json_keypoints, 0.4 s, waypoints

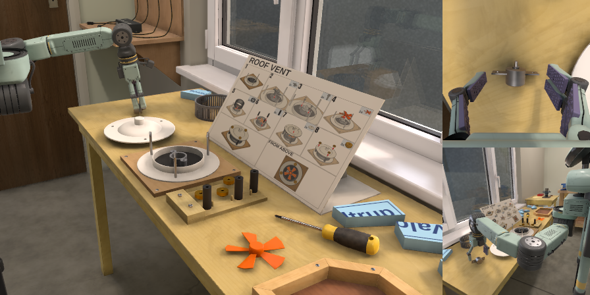R 679 268 52, 18 2 -98, -29 -95 -8, 95. Base. Camera 134 -1264 568, 46 79 -40, 86 -50 1
{"arm": {"points": [657.1, 265.7, 169.8, 695.7, 322.9, 56.1, 662.2, 213.6, 47.5]}, "base": [0.0, 0.0, 0.000]}

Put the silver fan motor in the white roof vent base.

{"arm": {"points": [713.0, 221.8, 161.9, 714.1, 308.2, 60.7, 670.4, 204.9, 37.1]}, "base": [-0.1, 0.1, 0.000]}
